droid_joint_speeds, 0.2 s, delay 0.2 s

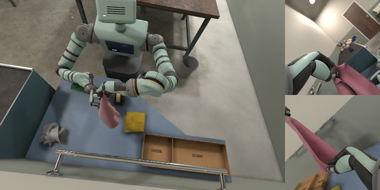R joints 54 40 -31 123 29 -51 140, 572 1 207, 24 97 -7, 97 -24 0, 0, tips 11 33 105, 16 41 105, 4 40 105. L joints 104 43 -24 69 135 -90 1, 604 33 416, 9 -53 -84, -16 83 -54, 0, tips 13 -34 103, 17 -47 104, 4 -48 104. Torso joints 119. Base. Camera 809 156 875, -44 5 -90, -12 99 11

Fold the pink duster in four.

[0.34, 0.92, -0.18, -0.01, 0.85, 0.37, -0.43, 1.00, 0.000, 0.000, 0.000, 0.000, 0.000, 0.000, 0.000, 0.000, 0.000, -0.11, 0.20, -0.13, 0.33, -0.20, 0.18, 0.49, 0.99, 0.000, 0.000, 0.000, 0.000, 0.000, 0.000, 0.000, 0.000, 0.000, -0.001, 0.000, 0.000, 0.00]
